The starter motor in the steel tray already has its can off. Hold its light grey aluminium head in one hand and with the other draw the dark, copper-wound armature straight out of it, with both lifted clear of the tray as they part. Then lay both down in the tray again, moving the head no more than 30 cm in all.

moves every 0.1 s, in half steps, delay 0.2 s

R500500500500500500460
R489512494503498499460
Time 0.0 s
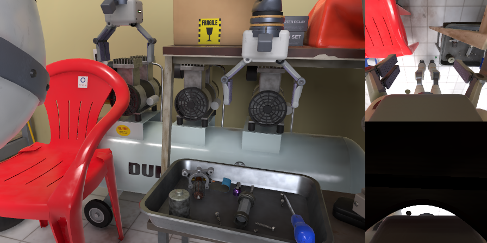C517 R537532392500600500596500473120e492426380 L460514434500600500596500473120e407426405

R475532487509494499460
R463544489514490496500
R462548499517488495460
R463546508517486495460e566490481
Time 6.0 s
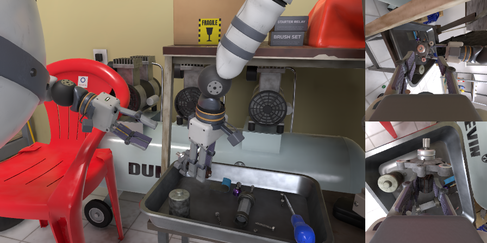C517 R509575406493597525562484577031e540462370 L474558418591539488534412468054e363506406

R497486497508484484500 L515540488497500465500
R497486497507486486500 L517534487498500470500
R495488496504492489500 L520524490499500478500
R495490496503496491500e500504500 L522518493499500485500
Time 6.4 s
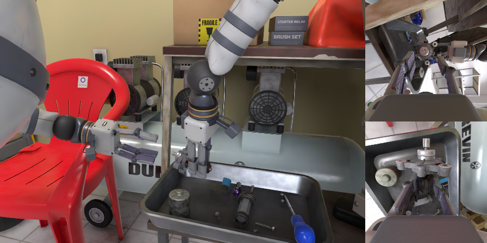C517 R508572405502596529549473583031e539461370 L476567415598515485510406469054e371525389

R497494497e503508497 L517510495
R499496496501500498500e503504497 L508504496501500498500
Re499500502 L503502499500500500500
hold
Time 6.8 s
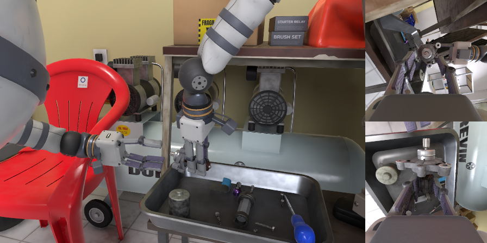C517 R507571405507595531544469584031e539461371 L479570414599506485501405469054e381529385

hold
hold
L516498497
L532498494
L541498491
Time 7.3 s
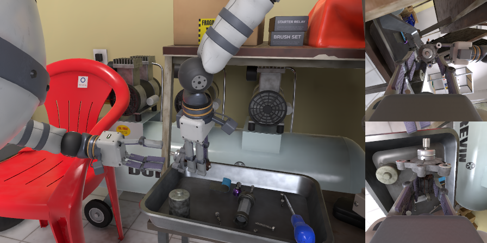C517 R508571404507595531544469584031e539461371 L480570414599506485501405469054e381530385

L541500493
L534500495
L524500498500500500460
L513500498500500500460
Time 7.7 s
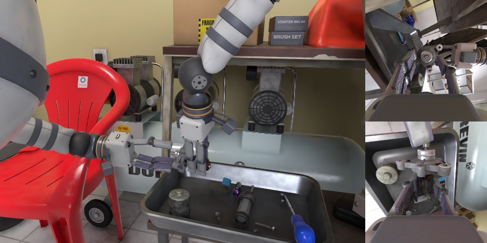C517 R507571404507595531544469584031e539461371 L487570412599505485500405469054e387529385

L507500498500500500460
hold
L500500500500500500460
R497500501502500501500 L500500500500500500470
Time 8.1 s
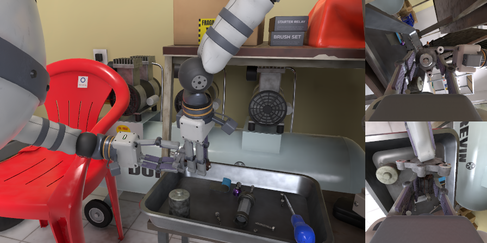C517 R508571404507595531544469584031e539461371 L490570412599505485500405469048e390529385

hold
R498498499
hold
hold
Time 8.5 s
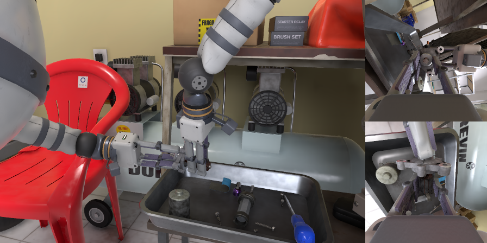C517 R508571404507595532545469584031e539461371 L490570412599506485501405469029e390529385

hold
R505500498
R513502494
R518504491
R518502491
R516502491 L500498500
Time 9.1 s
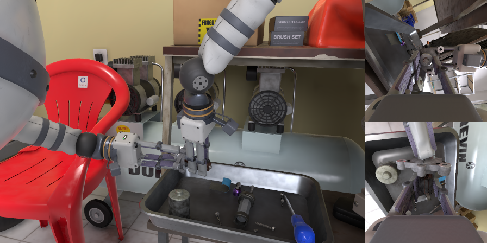C517 R509571404507595532545469584031e540461370 L490570412599506485501405469029e390529385

R515500493
R513500494
R510500495
hold
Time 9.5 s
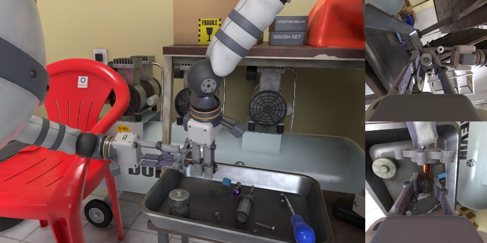C517 R512572402507594532545468584031e542461368 L490570412599506485501405469029e390529385

hold
hold
R513502494
R526504488
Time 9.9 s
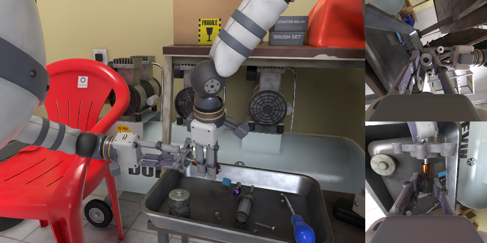C517 R513572402507595532545468584031e543461367 L490570412599506485501405469029e390529385

R538506482
R541504480
R531502485
R517500493
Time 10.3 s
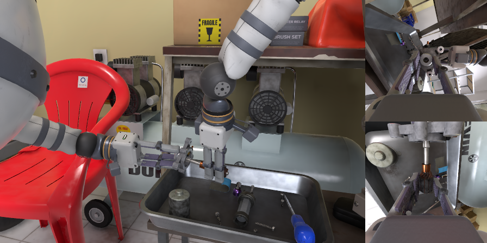C517 R519573399507595532544469584031e545461364 L490570412599506485501405469029e390529385

R505500498e505504493
hold
R500500500
hold
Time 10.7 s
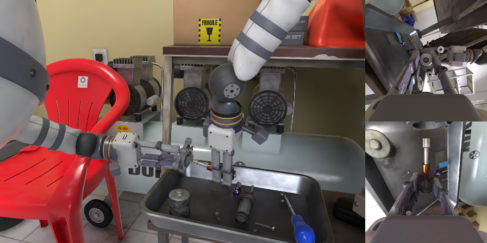C517 R522573398507595532545469584031e548461361 L490570412599506485501405469029e391529385

hold
R500500500498496499500 L501500503505502504500
R499502502497490497500 L501502503511504510500e487500506
R499504504495484496500e481490523 L502502505517506519500
R499506504495480496500e471482534 L502504505521508524500
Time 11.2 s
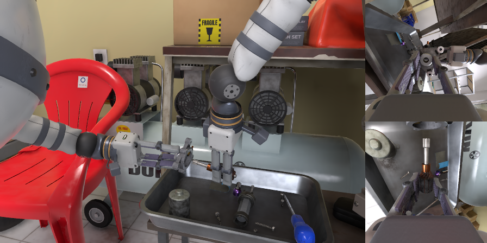C517 R522573398507595532544469584031e548461361 L490570412599507484501405468029e391528385

R499506504493476495500 L504502506522512527500
R499508504491474495500 L505506504524512528500
R498508506491474495500e456486542 L507504505524512528500
R498510506493474495500e454490541 L505506504524512528500
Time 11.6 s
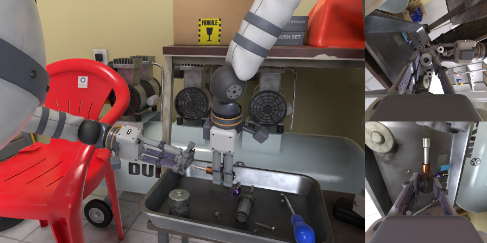C517 R521575398505596529531471590031e543459367 L491571413595524481514412455029e386526391

R498510506491472495500e455492537 L507504505524512528500
R499512504491472495500e462498531 L506508502526512528500
R498510506491472495500e460500530 L507508505526512528500
R498510506493474495500e460504528 L507508505524512528500
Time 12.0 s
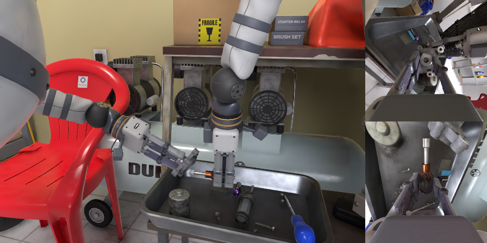C517 R521577400503597524513476596031e534456374 L492572414587545480525424440029e387518400

R497510508494474494500 L509506503524512528500
R499514504491472495500 L508510503526512528500
R498514506491472495500 L508510501526512528500
R498514506493472495500 L508512503524512530500
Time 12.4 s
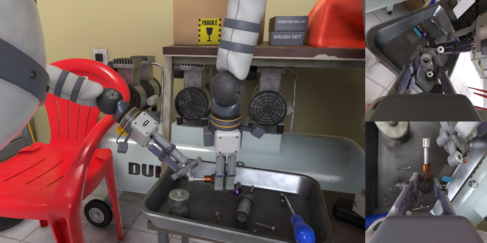C517 R521580401503598519493481598031e526457380 L494574415574565483533442425029e393506409

R497514508493474495500 L508514503524510530500
R498516506493474495500 L508516503526510528500e565464491
R498518506493474495500 L510518501526512528500
R498520506494476494500 L510520501526512528500
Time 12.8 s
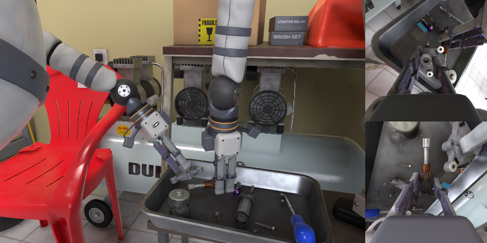C517 R520583402502599514474487596031e520459384 L495577415559580490536463414029e405495412

R498524506493478495500 L510524501524510528500
R496524505495480496500 L510524501523510525500
R498526506497486497500 L510530501518508521500
R499528504499492497500 L508534501516506516500
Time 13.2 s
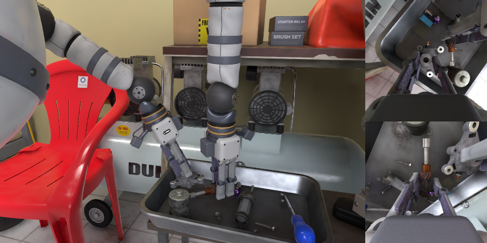C517 R520587403504599510458493590031e514463387 L497581416542591502533486407029e418491407

R499526504 L506534500
R499518502 L502528501
R500510500 L500518500
R499504502500500500500 L500508500
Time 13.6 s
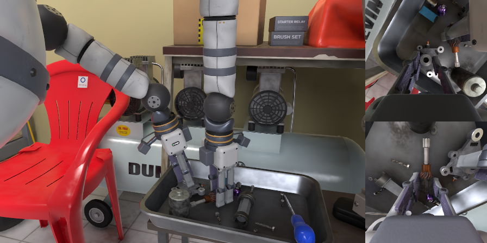C517 R520593404505600508451495587031e512469387 L499588416531595510530500405029e427495399

hold
hold
R500504500500500500513 L499506497500500500514
hold
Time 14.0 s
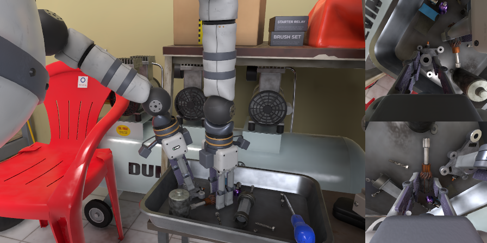C517 R520594404504600508451495587031e512471387 L499589416531595510530500405029e428497397

hold
L498506499
hold
hold
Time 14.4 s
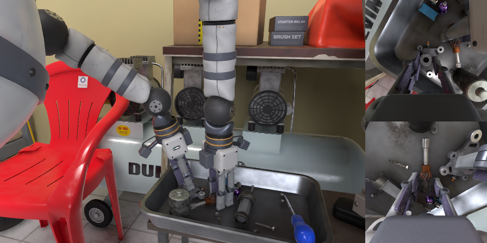C517 R520595404504600508451495587043e512471387 L499590416531595510530501405034e428497397

R500498500 L498500499
R499478496 L492482497
R501456490500500500540 L486460493498500499540
R505432480500500500540 L475436487498500499540e469432559
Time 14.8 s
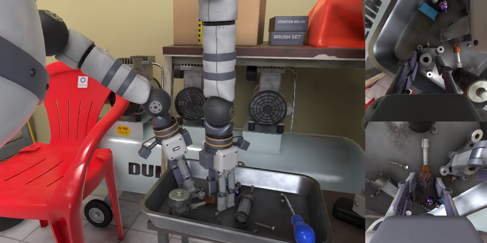C517 R520594404504600508451495587044e512471387 L499590416531595510530501405043e428497397

R511422470500500500540 L465424479498500499540e462420559
R515422459500500500540 L460422475500500500540e463418551
R519428454499500502540 L463426472499500502540
R519444454497500501540 L468440472497502501540
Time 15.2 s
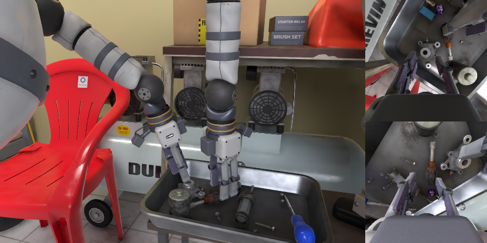C517 R520583401505600509451495587053e514459386 L495579414532594510530500405051e422485407

R518456462498500499536 L473450475497502501536
R511478476 L482472485
R506492489
hold
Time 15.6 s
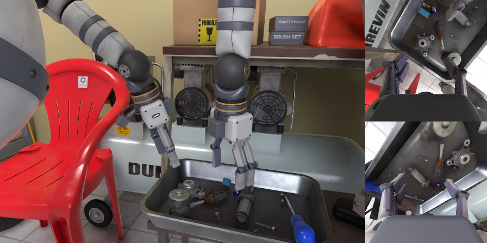C517 R524571392505600509451494587098e520446381 L488567409532594511530501405084e417472413

R500500500
hold
hold
hold
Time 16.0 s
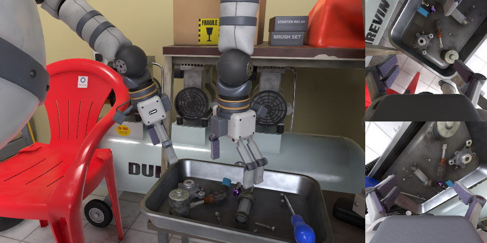C517 R524570391505600508451495587120e520445381 L487565408531594510530500405120e417470413

hold
hold
hold
hold
